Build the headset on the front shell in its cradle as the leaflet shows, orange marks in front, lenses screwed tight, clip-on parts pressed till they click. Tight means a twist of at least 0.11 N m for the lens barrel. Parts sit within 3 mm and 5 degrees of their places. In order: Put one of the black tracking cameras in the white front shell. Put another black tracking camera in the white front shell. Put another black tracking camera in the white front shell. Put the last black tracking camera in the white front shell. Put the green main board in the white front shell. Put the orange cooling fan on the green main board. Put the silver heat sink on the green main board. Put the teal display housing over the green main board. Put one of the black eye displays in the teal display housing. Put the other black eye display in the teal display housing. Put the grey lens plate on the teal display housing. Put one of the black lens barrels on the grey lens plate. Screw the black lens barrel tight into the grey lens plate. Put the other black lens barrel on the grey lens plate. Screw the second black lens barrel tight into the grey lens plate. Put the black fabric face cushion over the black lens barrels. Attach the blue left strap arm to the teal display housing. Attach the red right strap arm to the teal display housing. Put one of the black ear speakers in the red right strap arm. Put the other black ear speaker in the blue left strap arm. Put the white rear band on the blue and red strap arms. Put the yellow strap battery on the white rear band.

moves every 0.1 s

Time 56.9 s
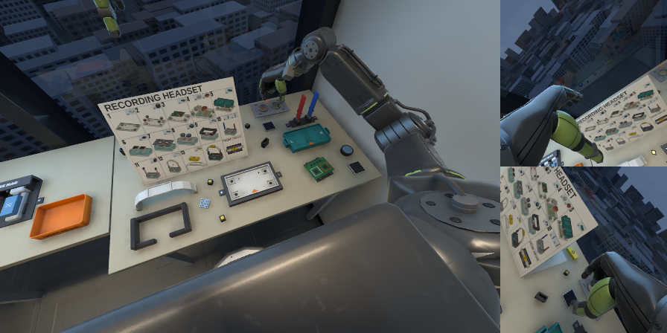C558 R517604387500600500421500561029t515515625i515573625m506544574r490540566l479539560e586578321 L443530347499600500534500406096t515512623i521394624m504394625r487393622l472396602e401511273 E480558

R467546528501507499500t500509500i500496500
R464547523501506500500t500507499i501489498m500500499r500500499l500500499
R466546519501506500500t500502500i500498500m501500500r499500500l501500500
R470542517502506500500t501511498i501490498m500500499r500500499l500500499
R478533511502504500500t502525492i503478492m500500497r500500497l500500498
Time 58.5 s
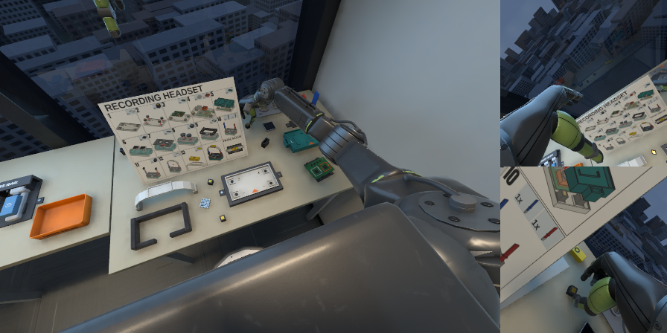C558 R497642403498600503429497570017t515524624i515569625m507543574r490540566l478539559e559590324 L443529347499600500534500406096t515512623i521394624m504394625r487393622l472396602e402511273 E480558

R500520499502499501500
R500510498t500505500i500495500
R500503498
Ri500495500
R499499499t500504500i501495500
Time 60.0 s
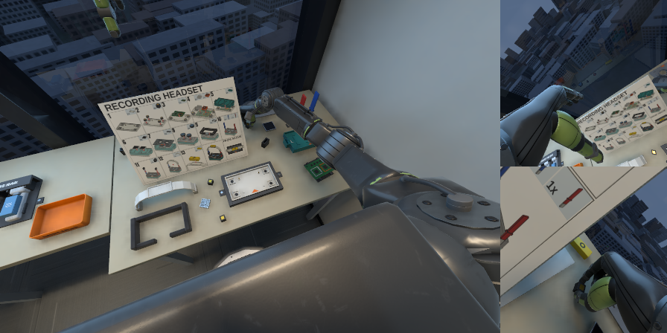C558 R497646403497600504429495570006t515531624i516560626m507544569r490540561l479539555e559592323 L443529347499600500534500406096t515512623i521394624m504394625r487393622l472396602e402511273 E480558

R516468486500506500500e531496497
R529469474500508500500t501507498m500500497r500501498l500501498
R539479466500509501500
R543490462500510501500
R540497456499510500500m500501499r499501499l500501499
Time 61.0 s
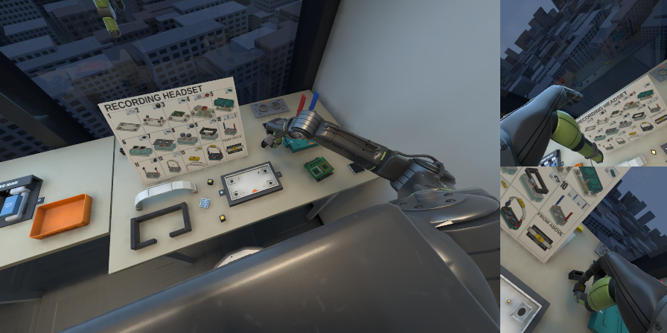C558 R521634362497600506456494589006t515531624i516560626m507545565r490541557l478541552e600593299 L443529347499600500534500406096t515512623i521394624m504394625r487393622l472396602e401511274 E480558

R482504448500509499500
R484508455499508499500
R489513471499505500500
R495516487
R499512496
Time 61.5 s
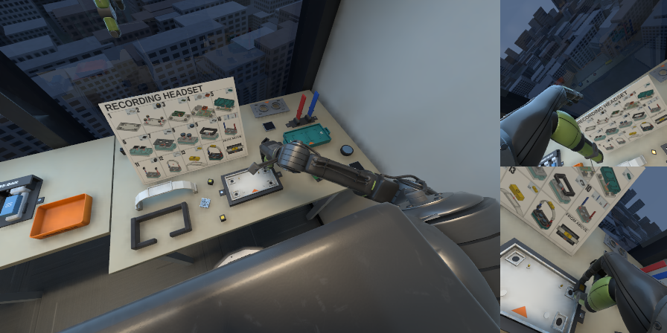C558 R515640343498600506466494594006t515531624i516560626m507545565r490541557l478541552e597603292 L443529347499600500534500406096t515512623i521394624m504394625r487393622l472396602e402511274 E480558

R500505498
hold
R499499498
hold
hold
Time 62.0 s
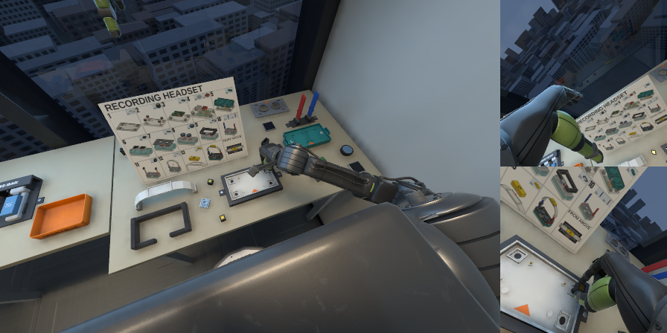C558 R515641342498600505466495594006t515531624i516560626m507545565r490541557l478541552e596603291 L443530347499600500534500406096t515512623i521394624m504394625r487393622l472396602e401511274 E480558

R500501500500502500500
R500504500
R500505499e500500500
R500504499e501499500
R500504500
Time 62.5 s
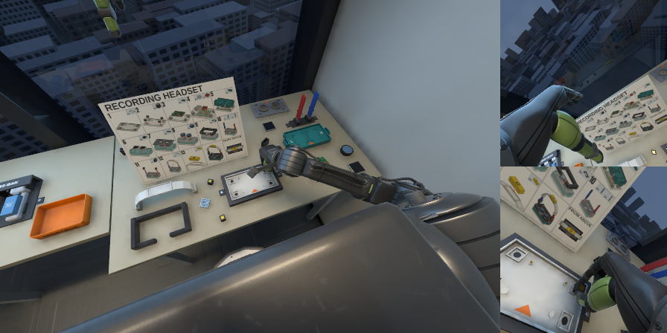C558 R515644343498600505468495595006t515531624i516560626m507545565r490541557l478541552e596603291 L443530347499600500534500406096t515512623i521394624m504394625r487393622l472396602e401511274 E480558

R500504499
R500504499
R499503499
R499502498
hold
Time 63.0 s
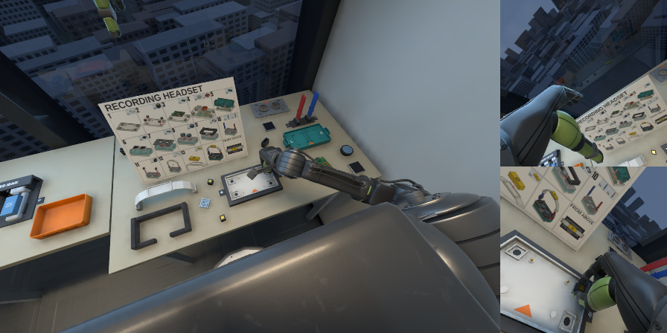C558 R514646343498600505468495595006t515531624i516560626m507545565r490541557l478541552e596604290 L443530347499600500534500406096t515512623i521394624m504394625r487393622l472396602e401511274 E480558

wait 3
Rt501505499i501494498r500501500
R500499499t500502500i500498500
Rt500499500i500501500r500499500
Rt500497500i500503500r500499500
Rt500495500i499505500
Rt500494500i499509500m500500502r500500502l500500502
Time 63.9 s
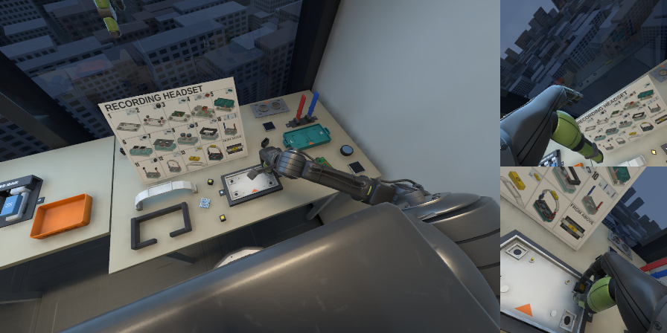C558 R515646343498600505468495595012t515527624i515562626m507545565r490541557l478541552e596604290 L443530347499600500534500406096t515512623i521394624m504394625r487393622l472396602e401511274 E480558

Rt500498500i499509500m500499507r500501505l500499503
Ri499509500r500499506
Ri499509500m499501504r500500503l501497504
Rt500501500m499500502r500500502l501498503
R499497501i499509501m500500502r500500502l501499503
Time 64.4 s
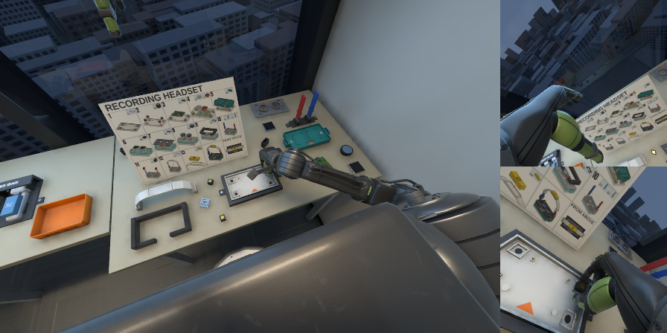C558 R515646342499600505468495595014t515526624i516565624m506544572r490541563l479538557e596604290 L443530348499600500534500406096t515512623i521394624m504394625r487393622l472396602e401511274 E480558

R497487501498496499500m500499503
R491476500496490498500t500498500i499510502m500500502r500500502
R474472495497481498500i500502501m500500501l500501501
R456475489499472499500i500497500r500500501
R445483486499468500500i500495500
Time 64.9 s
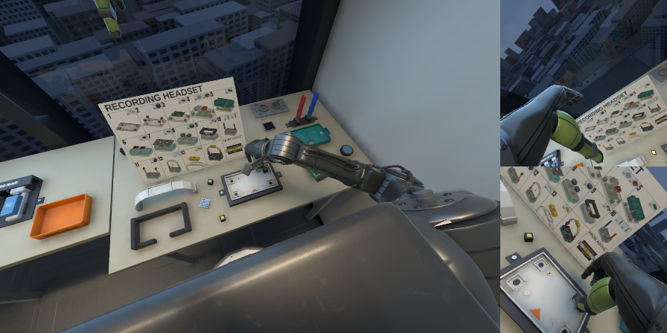C558 R501635339501600501438500579019t515524624i515572626m506544574r490541566l479539559e591602299 L443530347499600499534500406096t515512623i521394624m504394625r487393622l472396602e401511274 E480558

R441491486499468500500
R440495486500468500500
R442497486500468501500
R446498487500471501500
R453500488500475501500
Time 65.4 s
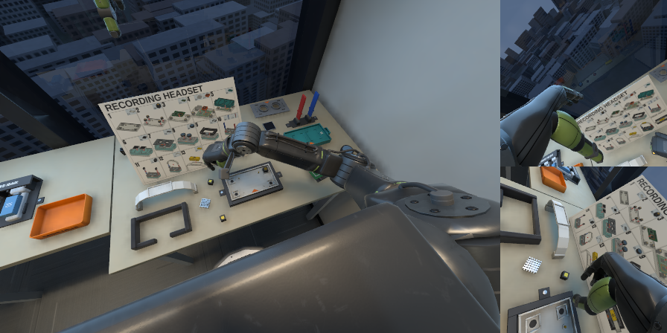C558 R470633332501600501405501532018t515524624i515570626m506544574r490541566l479539559e568603312 L443530347499600500534500406096t515512623i521394624m504394625r487393622l472396602e402511274 E480558

R467505491500482501500
R481508495500490501500
R492506497500496500500
R498502498
L501499499
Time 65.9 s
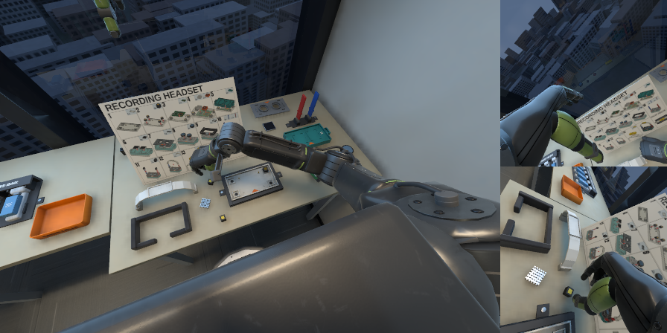C558 R462636331501600501402501518018t515524624i515570626m506544574r490541566l479539559e559602315 L443530347499600500534500406096t515512623i521394624m504394625r487393622l472396602e402511274 E480558

R501500500500500501500
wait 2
R500499499
hold
R501502498
R501509498501500502500
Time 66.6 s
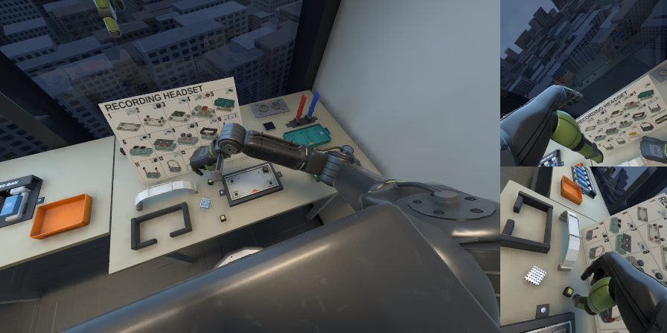C558 R463637331500600501402500518018t515524624i515570626m506544574r490541566l479539559e560603314 L443530347499600500534500406096t515512623i521394624m504394625r487393622l472396602e402511274 E480558

R502518498501500504500
R502525498501500504500
R502523499
R501515499
R500507499t500505500i500493500
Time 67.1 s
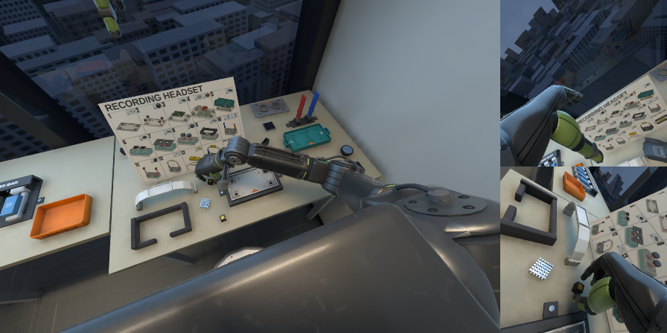C558 R463648330495600502402495518018t515524624i515570626m506544574r490541566l479539559e563607310 L443530347499600500534500406096t515512623i521394624m504394625r487393622l472396602e402511274 E480558

hold
R500500499i501493500
Rt500504500i501493500
Rt500504500i501493500
Rt500504500i501493500
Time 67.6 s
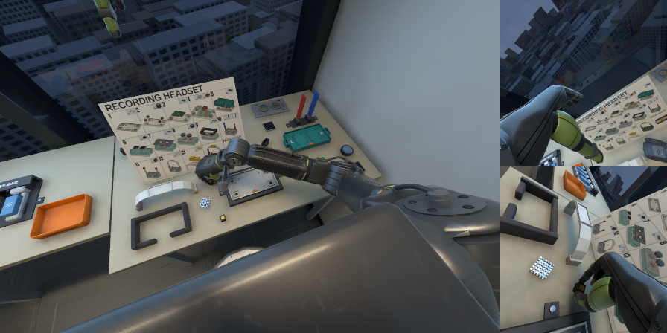C558 R463649330495600502402495518007t515530625i516560626m506544574r490541566l479539559e563607309 L443530347499600500534500406096t515512623i521394624m504394625r487393622l472396602e402511274 E480558

Rt500503499i500495498
Rt501508498i501492497m500500497r500500497l500500498
hold
Rt501510497i502491497m500500497r500500497l501500497
Rm500500497r500500497
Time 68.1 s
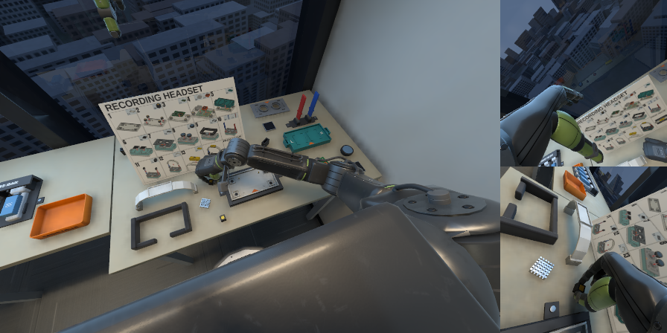C558 R463649330495600502402495518006t515530625i516559626m506544571r490541563l479539557e563607309 L443530347499600500534500406096t515512623i521394624m504394625r487393622l472396602e402511274 E480558

Rt501509498m500500497l501501498
Rm500500497r500500497l500500498
R501499500
Rm500500497r500501497l500501498
hold
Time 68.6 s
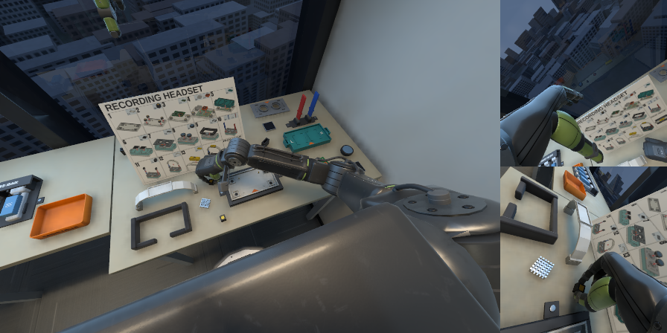C558 R463649331495600502402495518006t515530625i516559626m507544567r490541559l479540554e563607309 L443530347499600500534500406096t515512623i521394624m504394625r487393622l472396602e402511274 E480558

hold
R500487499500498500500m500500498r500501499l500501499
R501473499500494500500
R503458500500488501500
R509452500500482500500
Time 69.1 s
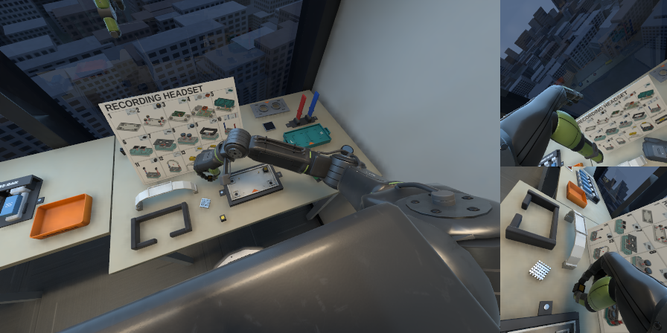C558 R464638331495600502401494508006t515530625i517559626m507544564r490542558l478542552e563602314 L443530347499600500534500406096t515512623i521394624m504394625r487393622l472396602e402511274 E480558

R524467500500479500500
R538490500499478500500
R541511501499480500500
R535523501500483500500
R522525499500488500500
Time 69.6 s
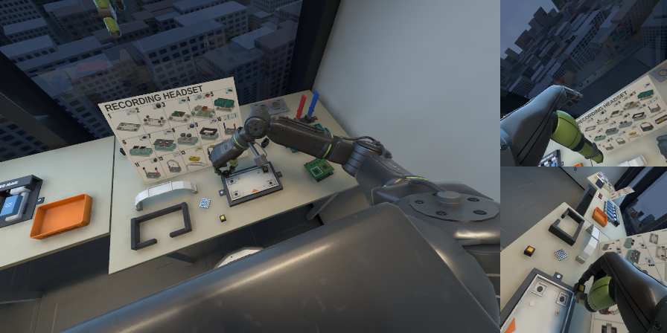C558 R480635331494600500404495472006t515530625i517559626m507544564r490542558l478542552e576595316 L443530347499600500534500406096t515512623i521394624m504394625r487393622l472396602e401511274 E480558

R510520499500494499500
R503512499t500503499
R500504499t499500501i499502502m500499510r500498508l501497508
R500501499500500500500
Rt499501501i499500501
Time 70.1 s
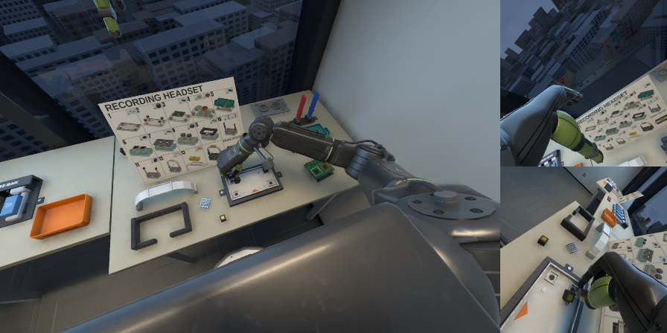C558 R483642331495600499406495466000t515538624i517553625m507543572r490540564l479539558e577596315 L443530347499600500534500406096t515512623i521394624m504394625r487393622l472396602e402511274 E480558

Rt500503500i500498500
Rt500500501i500500501
R500496499499502500500t500487500i499516500
R500492499498506499500
R501490500496512499500
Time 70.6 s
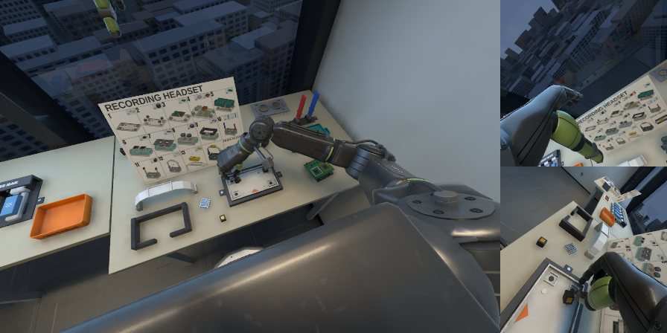C558 R483640331495600498405495470009t515530624i516563626m507543574r490540566l479539560e577596315 L443530347499600500534500406096t515512623i521394624m504394625r487393622l472396602e402511274 E480558

R501491501493519499500t500495500i499505500
R503493501491523499500
R505494501491524499500
R506496501491523500500
R507498501491523501500
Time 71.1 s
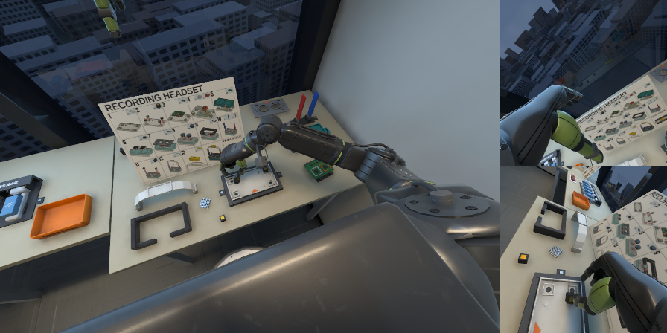C558 R485637331493598484401495511016t515525624i515568626m507543574r490540566l479539560e582597311 L443530347499600500534500406096t515512623i521394624m504394625r487393622l472396602e401511274 E480558

R508500501492524502500
R508501501492524503500
R508501501491523503500
R508501501492523504500
R509501501493523505500
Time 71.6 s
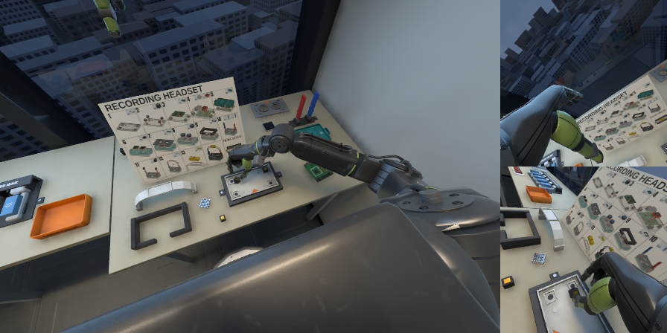C558 R489638332478594475416495554016t515525624i515568626m507543574r490540566l479539560e590599303 L443530347499600500534500406096t515512623i521394624m504394625r487393622l472396602e401511274 E480558

R509501500493524506500
R508501499493522506500
R507502499494520505500
R505501500496516504500
R503500499498512504500
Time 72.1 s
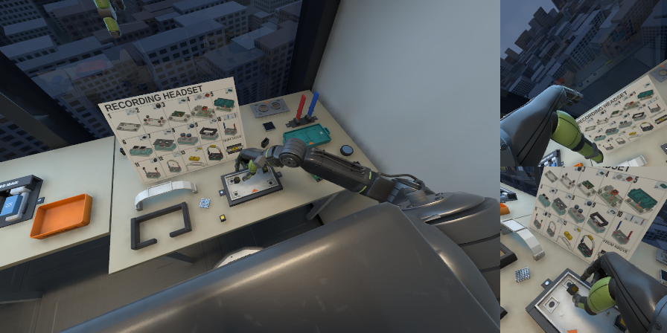C558 R492638333459588476443496582016t515525624i515568626m507543574r490540566l479539560e596603292 L443530347499600500534500406096t515512623i521394624m504394625r487393622l472396602e401511274 E480558

R502500499499507502500
hold
hold
R499499499500500500500
hold
R500500498500501500500
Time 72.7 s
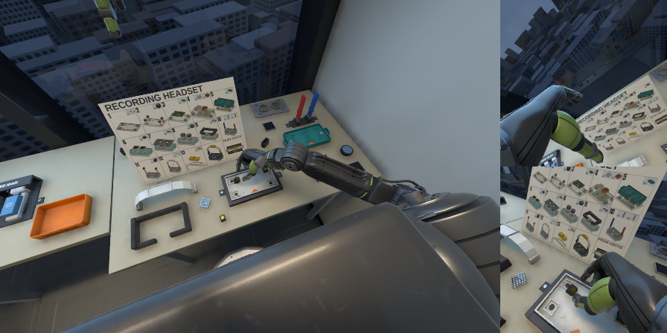C558 R493639333456587478449496586016t515525624i515568626m507543574r490540566l479539560e596604290 L443530347499600499534500406096t515512623i521394624m504394625r487393622l472396602e401511274 E480558

R499501497501503499500
R497503496501506499500
R495505495501510498500
R494507495501511498500
R494509496501508499500
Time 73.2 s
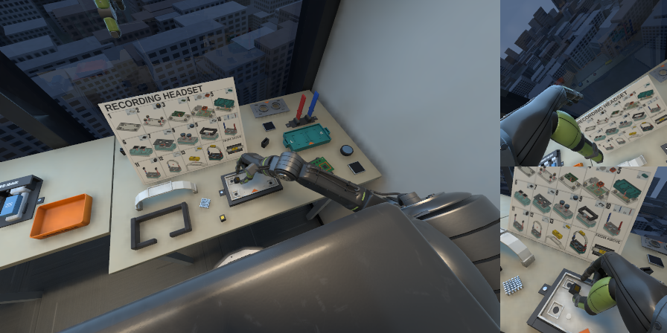C558 R491642332455588486462496592016t515525624i515568626m507543574r490540566l479539560e592610284 L443530347499600500534500406096t515512623i521394624m504394625r487393622l472396602e401511274 E480558

R494510496
R495508497
R497505498t500505500i500494500
hold
R500500499t500505500i501493500
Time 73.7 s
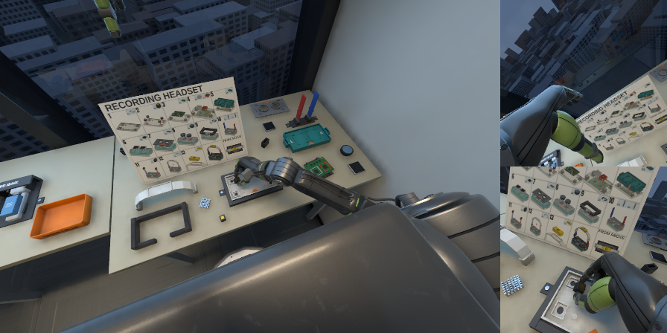C558 R489645331455588487463495593009t515529624i515563626m507543574r490540566l479539560e589613281 L443530347499600500534500406096t515512623i521394624m504394625r487393622l472396602e401511274 E480558

Rt500504500i501493500
Rt500504500i501494500
Rt500501500i500497499
Rt500506498i501494497m500500498r500500499l500501498
Rt500507498i501492497m500500497r500500497l500500497
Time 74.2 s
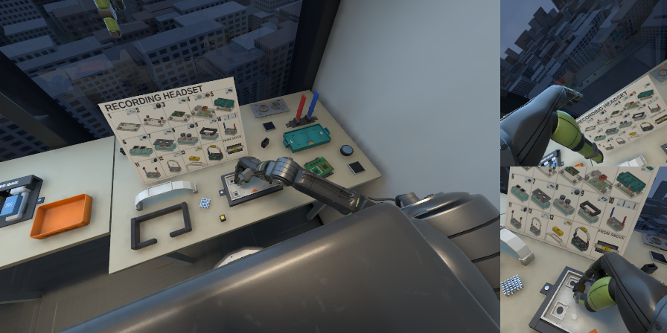C558 R489645331455588487463495593006t515530624i516559625m507543573r490540565l479539559e589613281 L443530347499600500534500406096t515512623i521394624m504394625r487393622l472396602e401511274 E480558

Rt500509498i501492498m500500497
Rt501509498m500500497r500500497l501500497
Rm500500497r500500497
R500497499500501499500t501507498m500500497l501501498
R500492499501501498500m500500497r500500497l500500498
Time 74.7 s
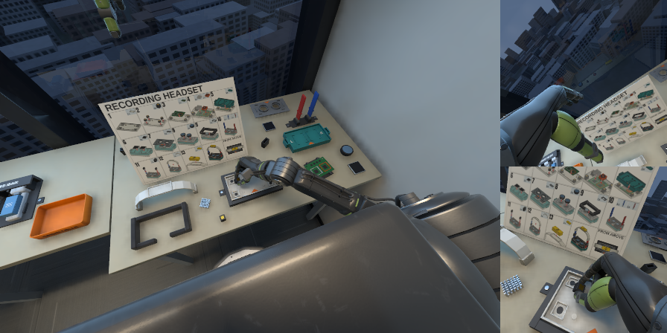C558 R489645331456589487464496593006t515531624i516559626m507543568r490540561l479539555e589613281 L443530347499600500534500406096t515512623i521394624m504394625r487393622l472396602e401511274 E480558

R500487499502500496500
R497487499504501490500t501508498m500500497r500501498l500501498
R492490499506502485500
R488495498507502482500
R487499498507501482500m500501499r499501499l500501499
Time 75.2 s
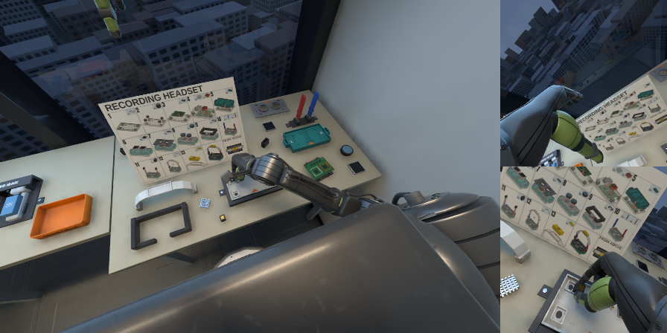C558 R487641331474597495465495594006t515531624i516559626m507544565r491541558l479540553e579617286 L443530347499600500534500406096t515512623i521394624m504394625r487393622l472396602e401511274 E480558

R488500498507501484500
R490500498506502486500
R492500498504501489500
R494500499503501493500e485500508
R498499499502500497500
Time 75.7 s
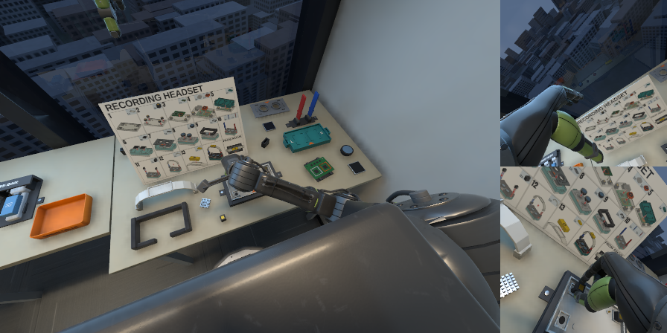C558 R483641331498600505466494594007t515531624i516559626m507545565r490542557l479541552e565619291 L443530347499600500534500406096t515512623i521394624m504394625r487393622l472396602e402511274 E480558

R500499499
R501500499500500500500
hold
R500499499
hold
R500500500500499500500
R499503501499498500500
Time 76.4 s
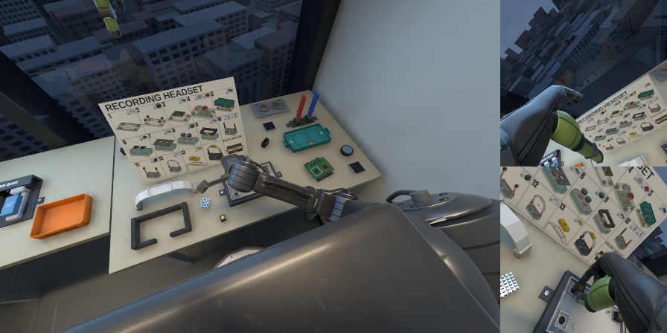C558 R483642331498600506466494594007t515531624i516559626m507545565r490542557l479541552e565619291 L443530347499600500534500406096t515512623i521394624m504394625r487393622l472396602e402511274 E480558

R499504501499498500500
R500504500
R501504499
R501504498
R500504498
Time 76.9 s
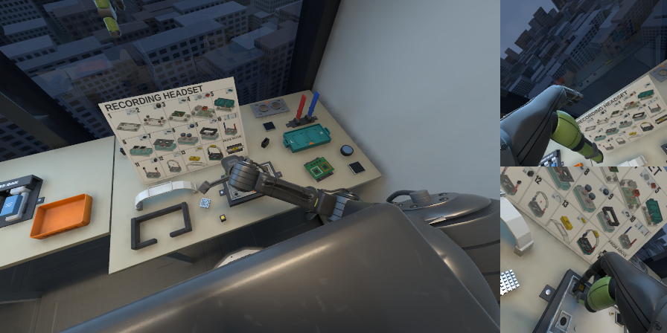C558 R483644332498600504464495593007t515531624i516559626m507545565r490542557l479541552e565619291 L443530347499600500534500406096t515512623i521394624m504394625r487393622l472396602e402511274 E480558

R500504499
R500503500
hold
R500499499
hold
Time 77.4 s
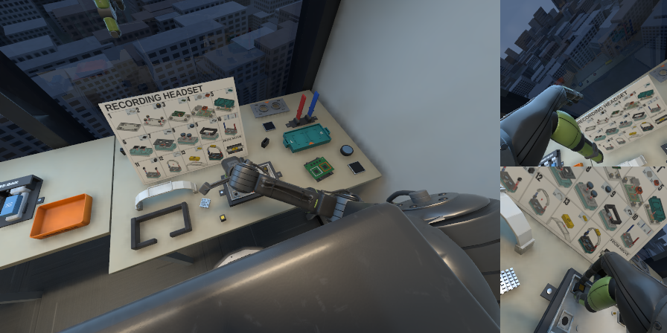C558 R483646332498600504464495593006t515531624i516559626m507545565r490542557l479541552e566619290 L443530347499600500534500406096t515512623i521394624m504394625r487393622l472396602e402511274 E480558

Rt501507498i501493498r500501500
Rt501503499i501497499
Rt500499500i500501500r500499500
Rt500497500i500503500r500499500
Rt500496500i499505500
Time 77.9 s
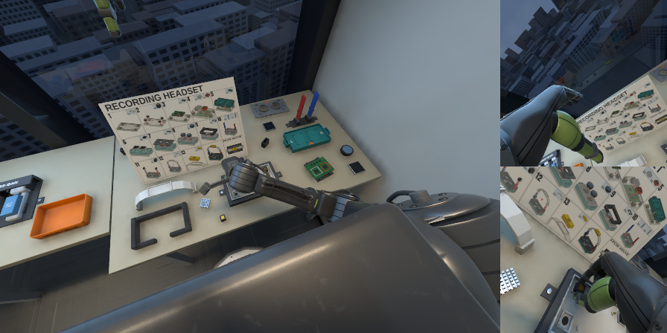C558 R483646332498600504464495593009t515529624i516560626m507545565r490541558l479541552e566619290 L443530347499600500534500406096t515512623i521394624m504394625r487393622l472396602e402511274 E480558

Rt500494500i499509500m500500502r500500502l500499502
Rt500497500i499510500m500501504r500499504
Rt500501500i499510500m499499507l500499505
Rt500502500i499510501
Ri498510501m500500502r500500502
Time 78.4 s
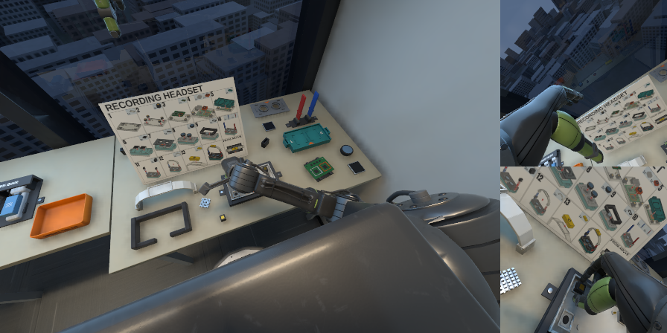C558 R483646332498600504464495593014t515525624i516564624m506544570r490540561l478540556e566619290 L443530347499600500534500406096t515512623i521394624m504394625r487393622l472396602e402511274 E480558

R500499501m500500502r500500502l500500502
R500491500499500499500i498510502m500500502r500500502
R499480499496500498500t500498500i499513502r500500502
R497474485496499498500i500505501m500500502r500500502l501500501
R494473466i501497500m500500501r500500502
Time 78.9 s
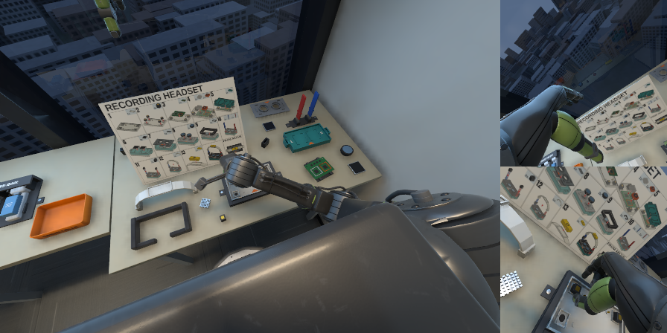C558 R482639329500600500463500593020t515525624i514576626m506544574r490540565l478540559e562618292 L443530348499600499534500406096t515512623i521394624m504394625r487393622l472396602e402511274 E480558

R492479452500499500500i500494500
R492488446500498500500l500499501e485508486
R492495448e486507484
R492499453500499499500e486507483
R494503465
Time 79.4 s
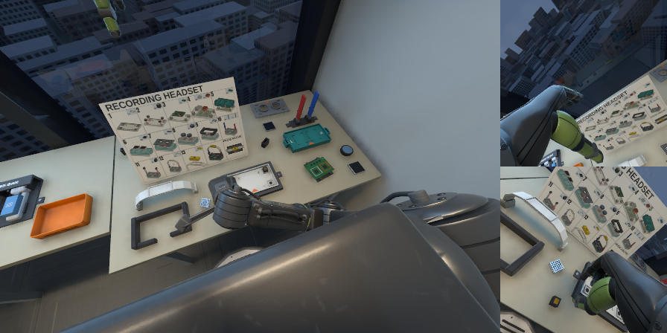C558 R478633303500600501461499592018t515524624i515570626m506544574r490540566l478539560e554623284 L443530347499600500534500406096t515512623i521394624m504394625r487393622l472396602e402511274 E480558

R497508479
R499508489499499500500
R500504495
hold
hold
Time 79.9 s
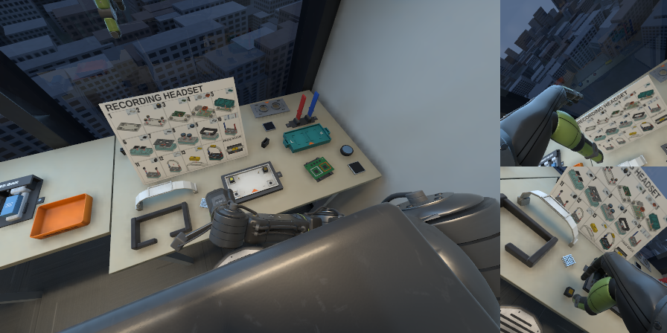C558 R477636296501600500460500592018t515524624i515570626m506544574r490540566l478539560e554624281 L443530348499600500534500406096t515512623i521394624m504394625r487393622l472396602e402511274 E480558

R501507499502500501500
R502515499503500502500
R503523499503500501500
R502526499503500501500
R501520499
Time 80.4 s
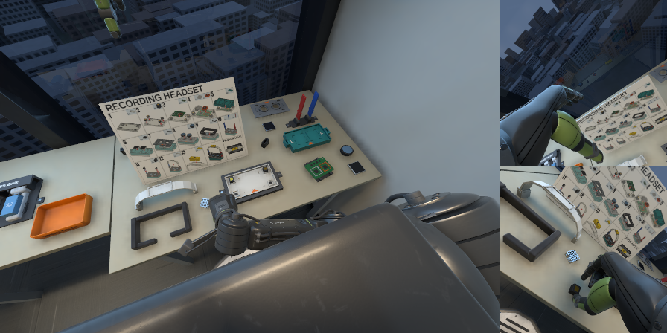C558 R477644297499600504460496592018t515524624i515570626m506544574r490540566l478539560e560624278 L443530347499600500534500406096t515512623i521394624m504394625r487393622l472396602e402511274 E480558

R500511499501500501500t500504500i500492499
R500504499
R501501499t500504500i501493500
R501500499t500504500i501495500
Rt500504500i501495500
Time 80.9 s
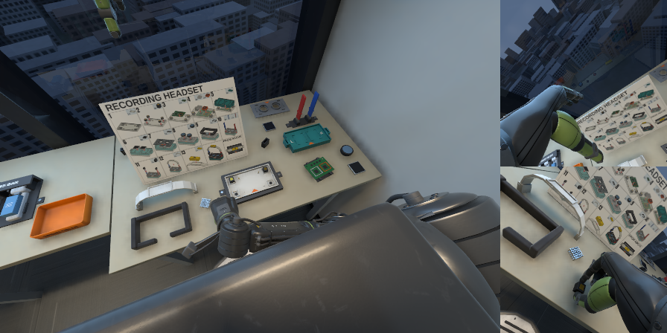C558 R477649297498600505460494592009t515529624i516562626m506544574r490540566l478539560e562624277 L443530348499600500534500406096t515512623i521394624m504394625r487393622l472396602e402511274 E480558

Rt500504500i500495500
Rt500502499i500497499
Rt501506498i501493497m500500498r500500498l501501498
Rt501507498m500500497r500500497
Rt501508498i501493498m500500497r500500497l501500497
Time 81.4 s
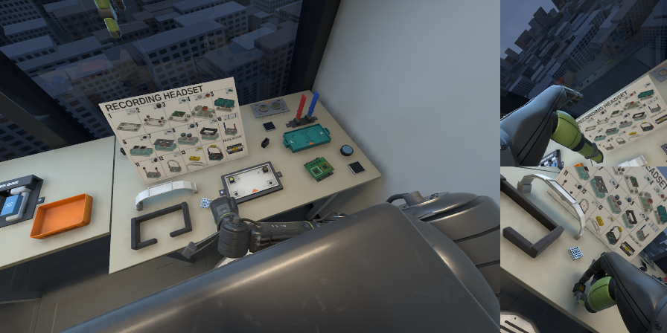C558 R477649297498600505460494592007t515530624i516559625m506544573r490540564l479540558e562624277 L443530348499600500534500406096t515512623i521394624m504394625r487393622l472396602e402511274 E480558

Rm500500497r500500497l500500497
R500497499m500500497r500500497
R501486500m500500497r500500497l500500498e495500506
R503475505500501500500m500500497r500501497l501501498e492499510
R510471520500503500500e497496515
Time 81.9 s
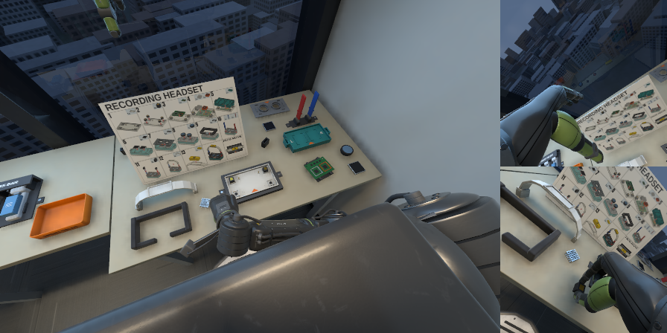C558 R478643297498600505461494592006t515530624i516559625m507544568r490540560l479540555e560624279 L443530348499600500534500406096t515512623i521394624m504394625r487393622l472396602e402511274 E480558

R518474536500504500500m500500497l500501498
R522485543500504500500
R521498541500503500500t500508498m500500498r499501499
R515509528
R508514513501501500500
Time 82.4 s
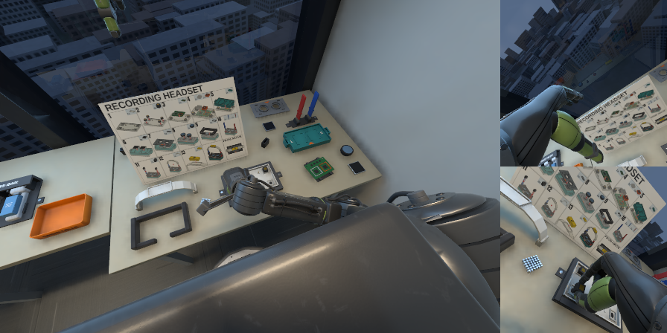C558 R487639317498600505466495594006t515530624i516559625m507544565r490541558l478541553e568619287 L443530347499600500534500406096t515512623i521394624m504394625r487393622l472396602e402511274 E480558

R503510504
R500504501
hold
R500500499
hold
